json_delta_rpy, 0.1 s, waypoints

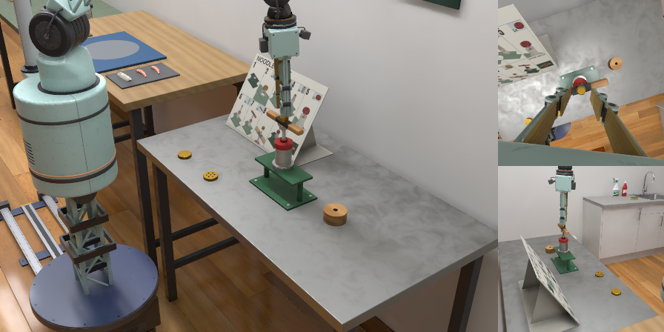R 498 -536 303, 4 -5 -100, -43 -90 3, 52. Camera -495 -1828 1030, 48 72 -50, 83 -56 -1

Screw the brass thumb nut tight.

{"arm": {"position": {"x": -13.8, "y": 15.3, "z": 47.7}, "rotation": {"roll": -10.0, "pitch": -8.4, "yaw": 0.7}, "grip": 0.33}}
